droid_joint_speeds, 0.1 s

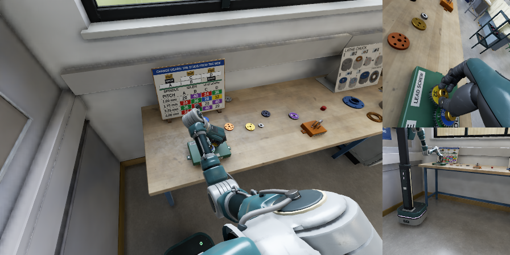R joints 20 3 5 82 -41 -112 97, 472 -335 933, -3 -7 -100, -44 -90 8, 12, tips 12 32 124, 24 57 126, 6 60 123, -10 41 56, -22 41 51. Torso joints 885. Base. Head -25 51. Camera 120 -34 1601, 57 -26 -78, -42 -91 0

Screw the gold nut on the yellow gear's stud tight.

[0.85, -0.55, 1.45, -0.97, -1.03, -0.07, 0.97, 1.00, 0.000, 0.000, 0.000, 0.000, 0.000, 0.000, 0.000, 0.000, 0.000, 0.000, 0.000, 0.000, 0.000, 0.000, 0.000, 0.006, 0.000, 0.000, 0.00, 0.00, 0.00]
